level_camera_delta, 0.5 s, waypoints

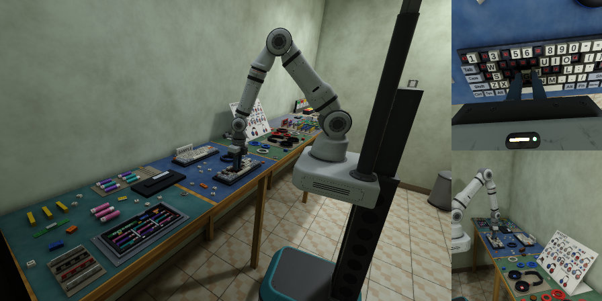R 74 479 1022, 0 100 0, 62 0 79, 17. Base. Camera 523, 1 36 93, 100 -3 0

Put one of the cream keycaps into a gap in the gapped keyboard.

R500500500500500500515
